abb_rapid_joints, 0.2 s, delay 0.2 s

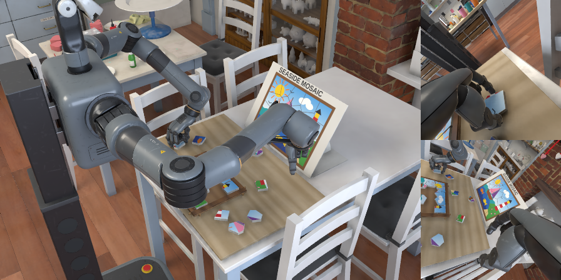R joints 14 92 -14 109 113 -57 -35, 522 -364 1015, 0 0 -100, 62 78 0, 27, tips 17 16 123, 26 76 125, 6 43 75, -13 40 67. L joints 65 56 -97 96 111 -77 -131, 404 232 759, -1 0 -100, 100 9 -1, 27, tips 16 -16 123, 26 -76 125, 6 -44 75, -13 -40 66. Torso joints 681. Base. Camera -150 -1223 1903, 35 73 -59, 88 -47 -6
T_ROB_R: MoveAbsJ [14.3,92.3,-14.2,109.4,112.7,-56.9,-34.9], vmax, fine, tool0;
T_ROB_R: g_MoveTo 27.0;
T_ROB_R: Set_thumb [17.0,16.2,123.4];
T_ROB_R: Set_index [26.2,75.8,125.0];
T_ROB_R: Set_middle [5.6,43.5,74.8];
T_ROB_R: Set_ring [-13.1,40.5,66.5];
T_ROB_L: MoveAbsJ [65.3,55.5,-97.5,95.7,110.9,-77.0,-131.1], vmax, fine, tool0;
T_ROB_L: g_MoveTo 27.3;
T_ROB_L: Set_thumb [16.4,-16.2,123.5];
T_ROB_L: Set_index [26.2,-76.1,125.4];
T_ROB_L: Set_middle [5.6,-43.9,74.8];
T_ROB_L: Set_ring [-13.1,-40.2,66.4];
Set_torso [680.8];
Set_base [0.0,0.0,0.0];

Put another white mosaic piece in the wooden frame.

T_ROB_R: MoveAbsJ [14.2,92.4,-14.1,109.5,112.8,-56.9,-34.9], vmax, fine, tool0;
T_ROB_R: g_MoveTo 26.8;
T_ROB_R: Set_thumb [16.6,16.1,123.4];
T_ROB_R: Set_index [26.1,75.9,125.0];
T_ROB_R: Set_middle [5.6,43.6,74.2];
T_ROB_R: Set_ring [-13.2,40.2,66.3];
T_ROB_L: MoveAbsJ [65.6,56.0,-97.3,96.4,111.1,-77.3,-130.9], vmax, fine, tool0;
T_ROB_L: g_MoveTo 12.0;
T_ROB_L: Set_thumb [17.4,-22.5,123.5];
T_ROB_L: Set_index [26.1,-68.1,124.3];
T_ROB_L: Set_middle [5.6,-43.9,71.8];
T_ROB_L: Set_ring [-13.1,-40.2,63.4];
